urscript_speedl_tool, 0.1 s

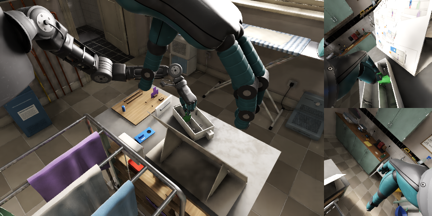R 30 143 181, 0 100 0, 93 0 -37, 96, tips 15 -12 123, 21 106 124, 4 106 125, -13 107 122. L 111 713 726, 8 99 -14, -59 16 79, 0, tips 15 -41 124, 17 -52 126, 6 -45 63, -10 -43 56. Base. Camera 806, -2 68 73, 100 3 0

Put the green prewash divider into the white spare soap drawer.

speedl(in_tool([0.000, 0.000, 0.000, 0.00, 0.00, 0.00]), a=5) # right
rq_move(0) # right
set_thumb([0.000, 0.000, 0.000]) # right
set_index([0.000, 0.000, 0.000]) # right
set_middle([0.000, 0.000, 0.000]) # right
set_ring([0.000, 0.000, 0.000]) # right
speedl(in_tool([-0.001, 0.003, 0.021, 0.00, 0.00, 0.00]), a=5) # left
rq_move(255) # left
set_thumb([0.000, 0.000, 0.000]) # left
set_index([0.000, 0.000, 0.000]) # left
set_middle([0.000, 0.000, 0.000]) # left
set_ring([0.000, 0.000, 0.000]) # left
set_base([0.000, 0.000, 0.00])
